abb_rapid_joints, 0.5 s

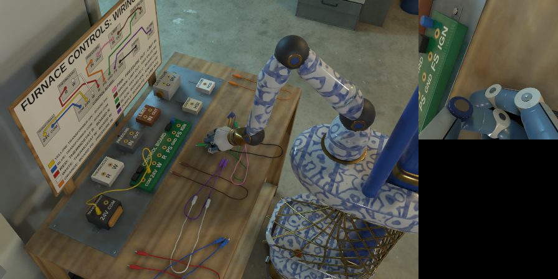R joints -17 41 12 131 45 -48 164, 540 127 854, 75 -12 -65, -64 9 -76, 13, tips 0 28 99, -8 -8 131, -1 4 140. Torso joints 538. Base. Camera 127 1029 2071, 26 -58 -77, -91 -41 1
MoveAbsJ [-17.1,41.1,12.3,130.8,45.3,-48.1,163.7], vmax, fine, tool0;
g_MoveTo 12.8;
Set_thumb [0.0,28.5,99.5];
Set_index [-7.5,-7.8,131.5];
Set_middle [-0.8,3.9,140.1];
Set_torso [537.9];
Set_base [0.0,0.0,0.0];

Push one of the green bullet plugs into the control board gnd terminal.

MoveAbsJ [-17.1,41.4,12.3,130.8,45.0,-48.4,164.0], vmax, fine, tool0;
g_MoveTo 9.1;
Set_thumb [0.0,21.7,100.5];
Set_index [-8.0,-2.0,133.8];
Set_middle [6.2,-3.2,133.7];
